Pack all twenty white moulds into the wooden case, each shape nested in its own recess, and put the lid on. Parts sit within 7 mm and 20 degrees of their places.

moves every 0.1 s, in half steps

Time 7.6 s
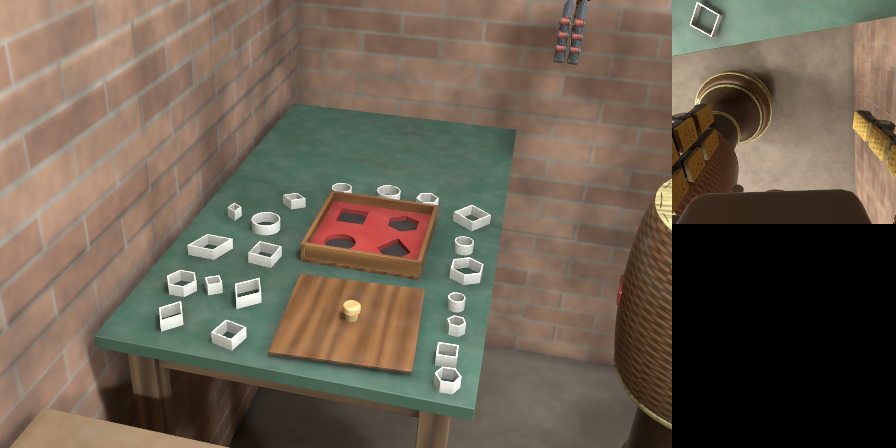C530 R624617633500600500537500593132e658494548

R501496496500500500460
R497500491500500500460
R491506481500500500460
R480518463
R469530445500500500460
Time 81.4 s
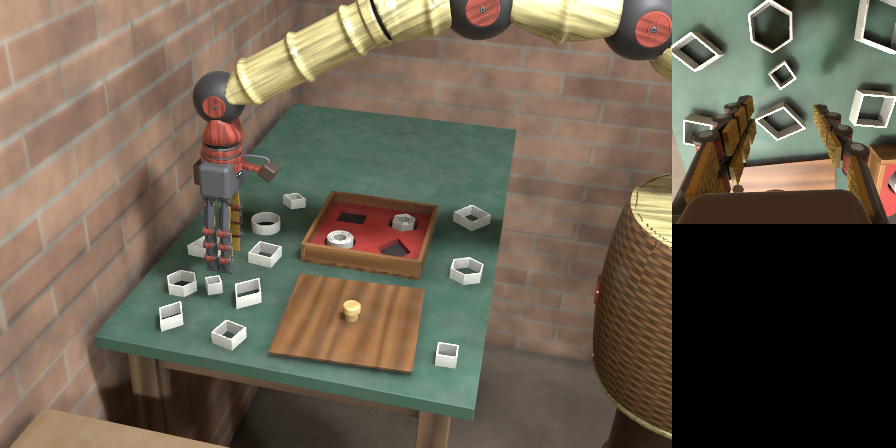C530 R459676534500600500526500597062e556564525

R506494502 B530508501
B530508501
B529508501
B526507501
B521506500
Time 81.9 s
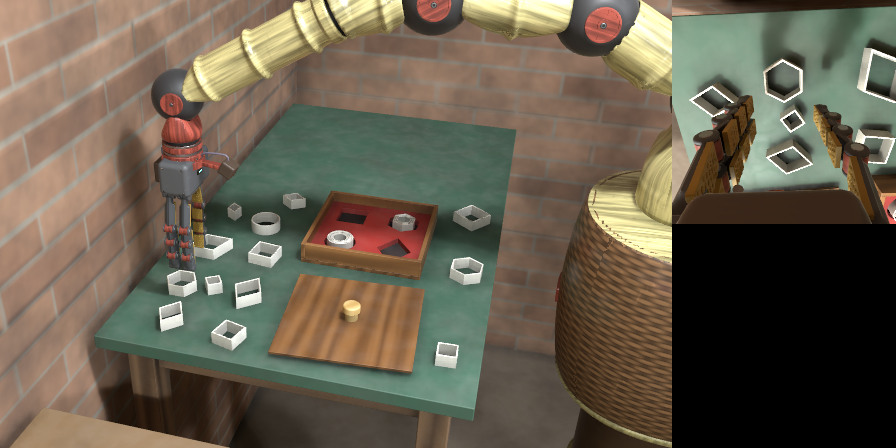C530 R443676535500600500526500597062e541564526

B516504500
B511503500
hold
hold
hold
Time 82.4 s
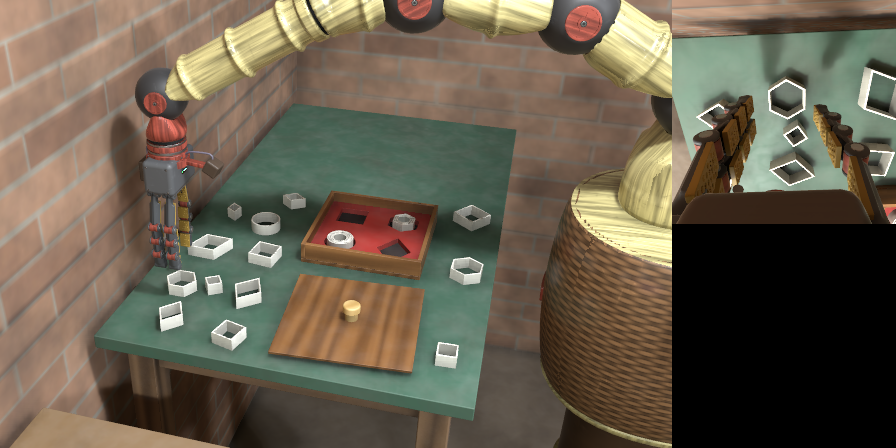C530 R439676536500600500526500597062e536563527

hold
hold
hold
hold
hold
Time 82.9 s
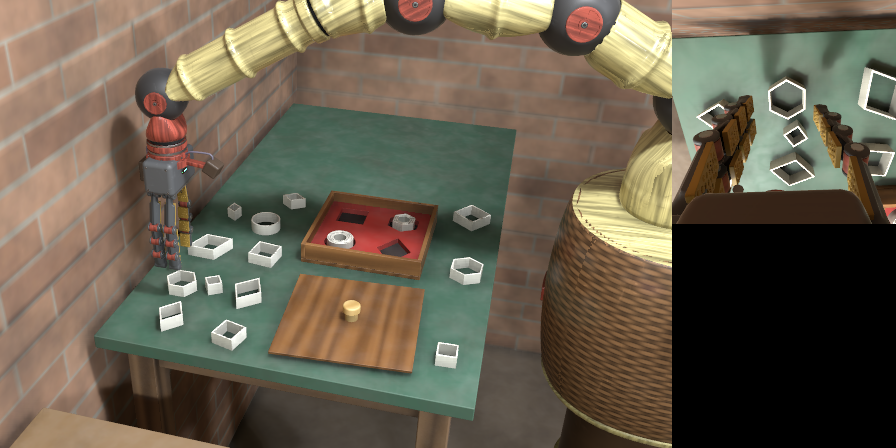C530 R439676536500600500526500597062e536564527

R506510502
R505526504
R507546506
R505552506
R507546504
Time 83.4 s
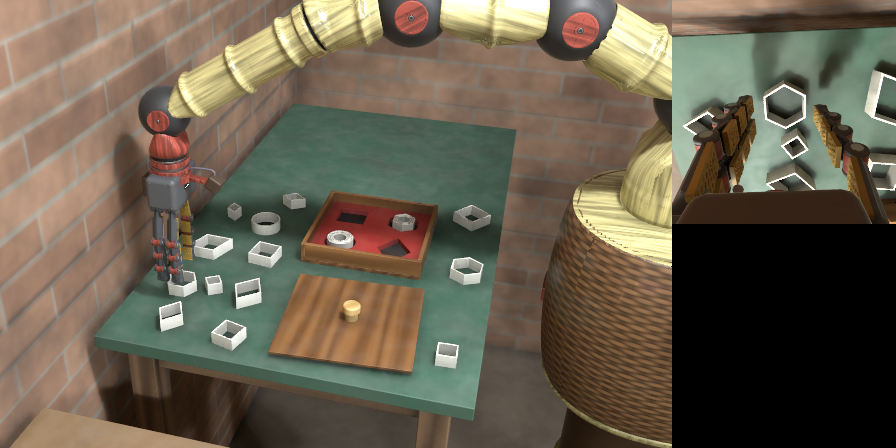C530 R439685537500600500526500597062e534570527

R506530502
R504510501
hold
hold
R504496501500500500481
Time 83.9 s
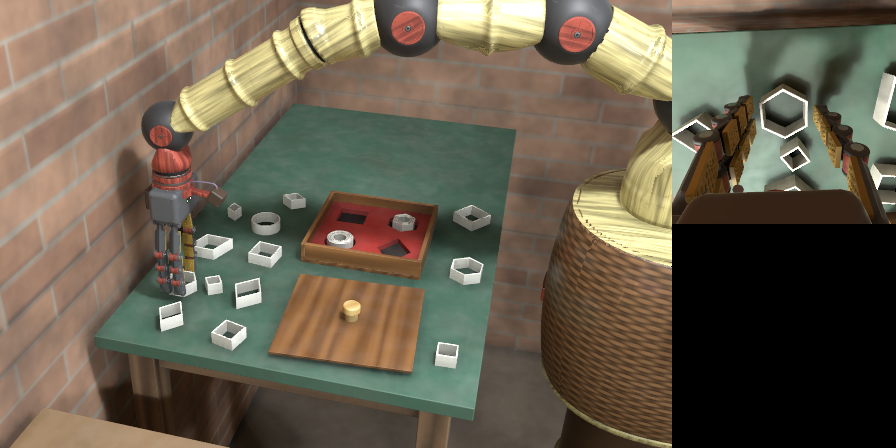C530 R439690537500600500526500597062e534572528

hold
hold
hold
hold
hold
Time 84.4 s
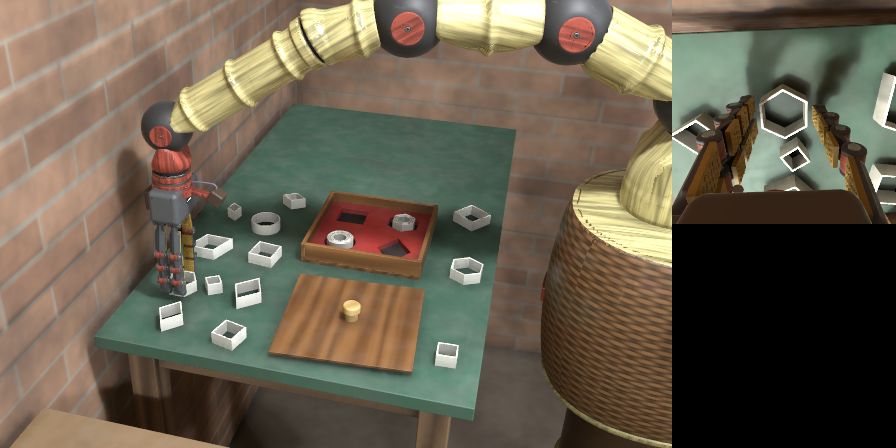C530 R439690537500600500526500597059e534572527

hold
hold
hold
R502496501499500502492
R502494501
R504482501
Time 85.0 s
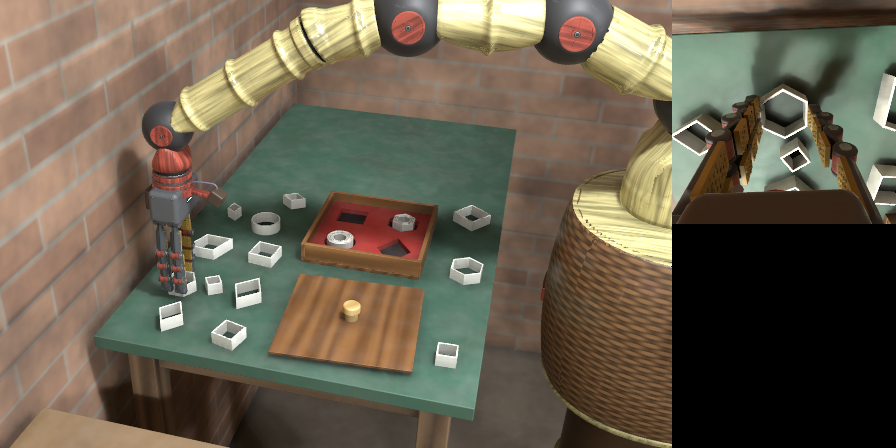C530 R439690537500600500526500597048e534572528

R506466502500502500500
R511442505500504500500
R526428512500506500500
R553438526500510500500
R582462539499512498500
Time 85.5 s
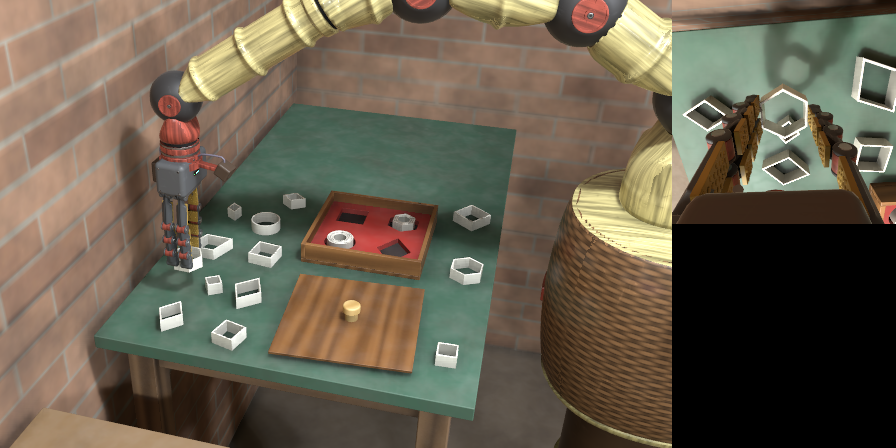C530 R444677540499600500530500595048e539558529

R596482548499512498500
R596490550499514498500
R598498550501514498500
R596498550501514498500
R598496548501512498500
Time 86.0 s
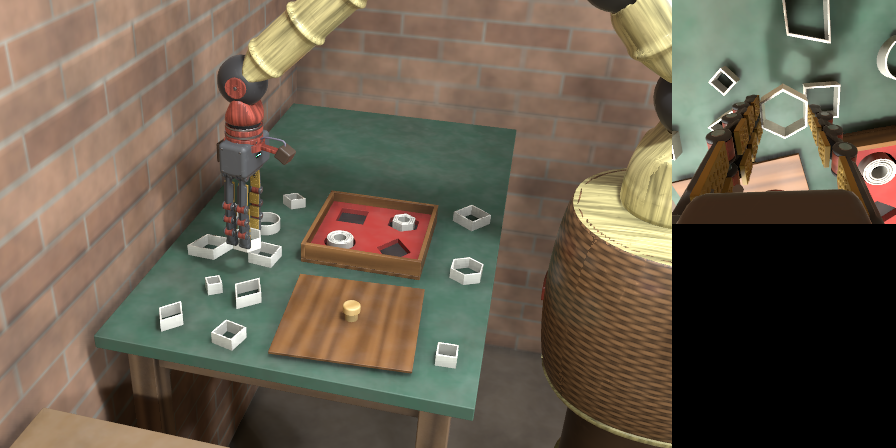C530 R470675553499600500542500591048e552540536

R598496548501512498500
R598496548501514498500
R596496548501514498500
R596496550501514498500
R598498550501514498500
